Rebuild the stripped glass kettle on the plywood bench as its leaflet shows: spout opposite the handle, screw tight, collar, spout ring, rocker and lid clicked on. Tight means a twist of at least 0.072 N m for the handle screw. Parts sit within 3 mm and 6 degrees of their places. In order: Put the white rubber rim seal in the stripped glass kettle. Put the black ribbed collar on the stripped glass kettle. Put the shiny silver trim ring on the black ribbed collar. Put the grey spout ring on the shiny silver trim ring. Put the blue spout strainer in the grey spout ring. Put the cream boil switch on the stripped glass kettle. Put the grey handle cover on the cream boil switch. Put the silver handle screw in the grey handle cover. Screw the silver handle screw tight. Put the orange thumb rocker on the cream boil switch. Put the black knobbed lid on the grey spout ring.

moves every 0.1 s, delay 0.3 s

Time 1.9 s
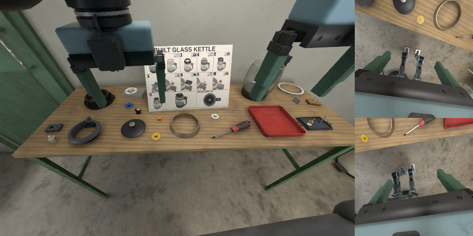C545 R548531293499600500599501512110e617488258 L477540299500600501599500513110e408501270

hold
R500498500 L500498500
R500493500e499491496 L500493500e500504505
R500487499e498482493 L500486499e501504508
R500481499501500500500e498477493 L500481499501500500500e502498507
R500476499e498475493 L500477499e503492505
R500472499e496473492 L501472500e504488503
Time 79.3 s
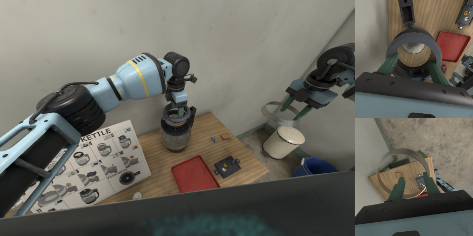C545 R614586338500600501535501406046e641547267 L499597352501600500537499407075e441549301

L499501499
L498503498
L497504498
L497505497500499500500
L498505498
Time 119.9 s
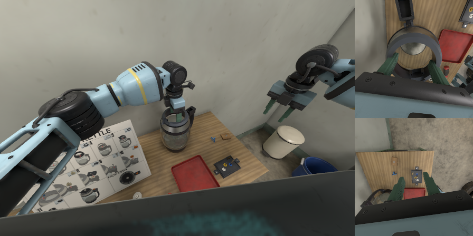C545 R596587336500600500561500421046e638547273 L497604351501600499536499407075e439553301

L500508500
R500501501 L500510500
L500512500
L500515500
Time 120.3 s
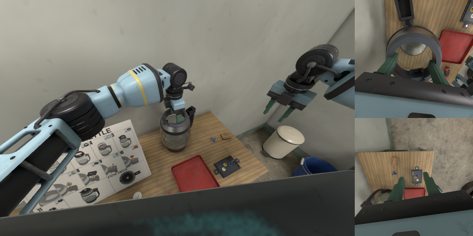C545 R596587336500600500561500421046e638547273 L497606352501600500536500407075e439554302

L500500501
hold
hold
hold
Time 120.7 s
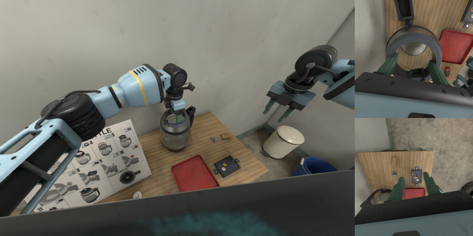C545 R597587336500600500561500421046e638547274 L497606352500600500536500407075e439554302

R500500500
hold
L500500500
L500499499
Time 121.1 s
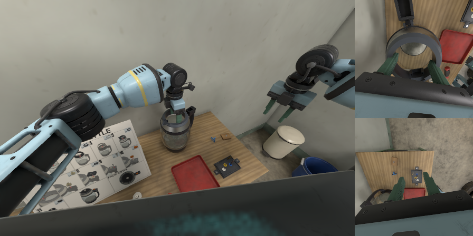C545 R597587336500600500561500421046e638547273 L497606352500600500536500407075e439554301

hold
L500498500
hold
hold
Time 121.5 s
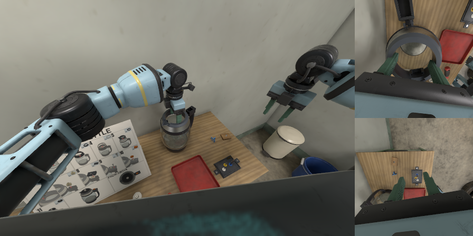C545 R596587336500600500561500421046e638547273 L497606351500600500536500407075e439554301

hold
hold
hold
hold
hold
